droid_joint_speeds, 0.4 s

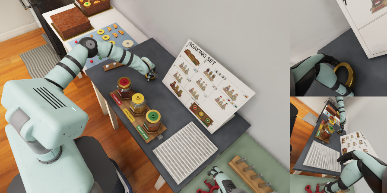R joints 86 109 -71 106 155 -74 -27, 442 -371 1053, 0 0 -100, 51 86 0, 67, tips 13 0 104, 20 79 106, 6 79 106. L joints 102 51 -113 76 85 -63 113, 663 273 858, 0 0 -100, -84 -55 0, 77, tips 13 5 105, 20 -84 105, 5 -84 105. Torso joints 206. Base. Camera 189 -282 1745, 33 42 -84, 81 -59 2

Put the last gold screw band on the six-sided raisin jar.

[0.00, 0.00, 0.00, 0.00, 0.00, 0.00, 0.00, 0.17, 0.000, 0.000, 0.000, 0.000, 0.000, 0.000, 0.000, 0.000, 0.000, -0.01, -0.01, 0.00, -0.01, -0.01, 0.01, 0.00, 0.14, 0.000, -0.010, 0.001, 0.002, 0.017, -0.001, 0.000, 0.013, 0.000, 0.000, 0.000, 0.000, 0.000]
